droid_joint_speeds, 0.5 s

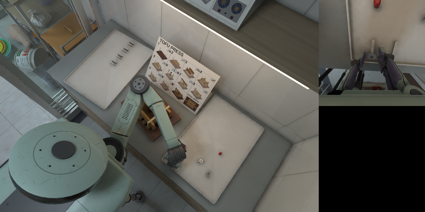R joints -23 105 81 142 74 83 -123, 413 -225 33, 0 0 -100, 7 -100 0, 35. Torso joints 615. Base. Camera 234 -267 1212, 31 24 -92, 63 -77 1

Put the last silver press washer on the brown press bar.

[0.01, -0.01, 0.05, 0.01, 0.05, -0.02, -0.01, 0.71, 0.000, 0.000, 0.000, 0.000]
